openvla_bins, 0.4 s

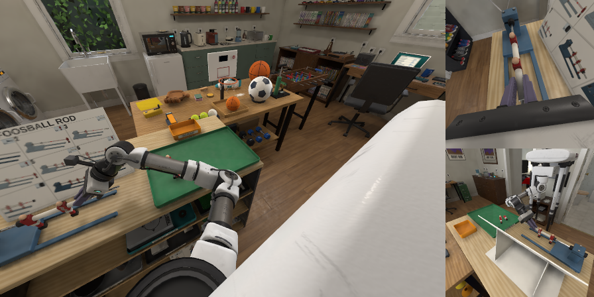R -479 170 495, -70 70 12, -49 -60 64, 14. Base. Camera 556, 0 -73 -68

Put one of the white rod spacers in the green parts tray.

143 122 134 128 128 128 0 128 128 128
